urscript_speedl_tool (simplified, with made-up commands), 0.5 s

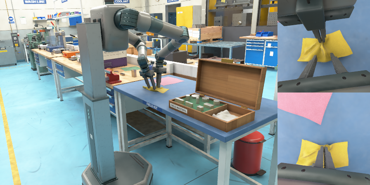R 140 544 1911, -9 99 -8, 66 0 -75, 4. L 82 536 1858, 26 93 25, 69 0 -73, 55. Base. Camera 566, -2 30 96, 100 5 0

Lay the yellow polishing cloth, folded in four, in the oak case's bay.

right: speedl(in_tool([0.000, 0.000, 0.001, 0.00, 0.00, -0.03]), a=5)
right: rq_move(255)
left: speedl(in_tool([-0.012, 0.001, 0.003, 0.00, 0.00, 0.00]), a=5)
left: rq_move(146)
set_base([0.000, 0.000, 0.000])
